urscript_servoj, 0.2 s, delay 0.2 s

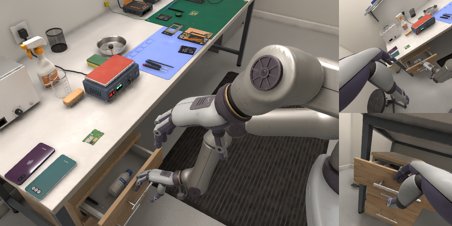R joints -2 92 78 7 -55 1, 682 -95 541, 47 30 -83, 87 -26 41, 60, tips 17 13 137, 26 89 138, 5 89 138, -15 90 134. L joints -38 15 103 -42 46 45, 487 66 1108, 0 0 -100, -98 21 0, 106, tips 17 12 136, 28 -115 137, 5 -116 138, -18 -116 134. Camera 450 418 1537, 17 -69 -70, -97 -24 0
servoj([-0.0409, 1.5990, 1.3534, 0.1306, -0.9512, 0.0234]) # right
rq_move(110) # right
set_thumb([0.017, 0.013, 0.137]) # right
set_index([0.026, 0.089, 0.138]) # right
set_middle([0.005, 0.089, 0.138]) # right
set_ring([-0.015, 0.090, 0.134]) # right
servoj([-0.6586, 0.2545, 1.8050, -0.7398, 0.7944, 0.7848]) # left
rq_move(0) # left
set_thumb([0.017, 0.012, 0.136]) # left
set_index([0.028, -0.115, 0.137]) # left
set_middle([0.005, -0.116, 0.138]) # left
set_ring([-0.018, -0.116, 0.134]) # left

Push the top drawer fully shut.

servoj([-0.0351, 1.6024, 1.3202, 0.1268, -0.9186, 0.0211]) # right
rq_move(108) # right
set_index([0.026, 0.090, 0.138]) # right
set_middle([0.005, 0.091, 0.137]) # right
